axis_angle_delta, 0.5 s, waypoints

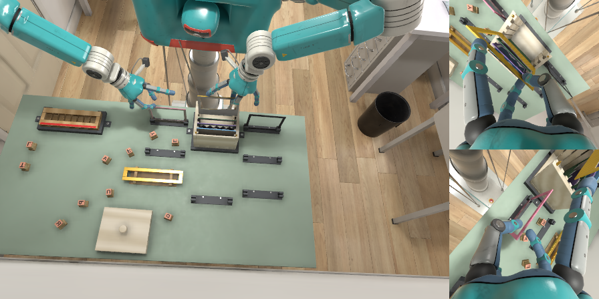R 301 -150 129, 0 58 -82, 100 1 0, 12, tips 0 -13 123, 92 0 112, 0 13 123, -92 0 112. L 328 110 230, 1 -20 -98, -100 0 -1, 0, tips 0 5 122, 76 0 122, 0 -5 122, -75 0 122. Base. Camera 804 46 957, -39 6 -92, -5 100 8

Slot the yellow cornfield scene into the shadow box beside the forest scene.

right position: 0.0 0.0 0.0; gripper: 1.3; thumb: 0.0 0.0 0.0; index: 0.4 0.0 -0.4; middle: 0.0 0.0 0.0; ring: -0.4 0.0 -0.4
left position: 0.0 -0.2 -1.0; rotation: 0.95 0.31 0.00 1.1; thumb: 0.0 -1.9 -1.4; index: 0.0 0.0 0.0; middle: 0.0 2.7 -2.3; ring: 0.0 0.0 0.0
base: 0.0 0.0 0.0
